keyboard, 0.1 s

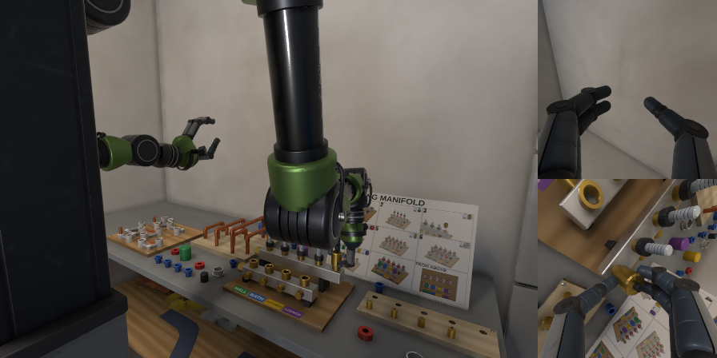R 200 355 759, -12 86 49, -22 -50 84, 25, tips 0 -21 144, 12 21 146, -12 21 146. L -168 2 835, 51 -47 72, 27 88 38, 44, tips 0 31 145, 12 -30 147, -12 -30 147. Base. Camera 481, 0 17 99, 100 0 0

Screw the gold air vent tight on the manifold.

R> a1 e13 x15 thumb 0 -1 0 index 0 1 0 middle 0 1 0
